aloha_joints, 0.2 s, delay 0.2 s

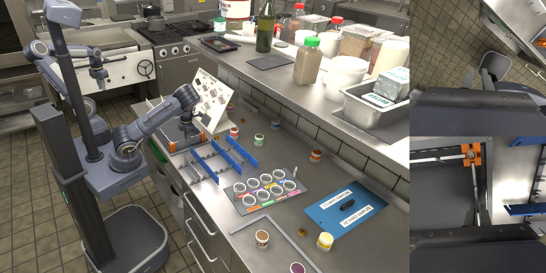R joints 21 47 35 106 -60 54 66, 449 -163 53, 0 0 -100, -25 -97 0, 12. L joints -19 -18 -39 116 -31 74 6, 259 399 250, 0 0 -100, 30 -96 0, 18. Torso joints 579. Base. Camera -381 -1156 1009, 57 58 -59, 71 -70 0
[-0.339, -0.310, -0.675, 2.020, -0.542, 1.287, 0.112, 0.17, 0.359, 0.813, 0.608, 1.858, -1.040, 0.944, 1.150, 0.11, 0.579, 0.000, 0.000, 0.000]

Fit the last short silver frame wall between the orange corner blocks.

[-0.339, -0.310, -0.675, 2.021, -0.542, 1.287, 0.112, 0.17, 0.361, 0.797, 0.618, 1.858, -1.024, 0.955, 1.139, 0.17, 0.579, 0.000, 0.000, 0.000]
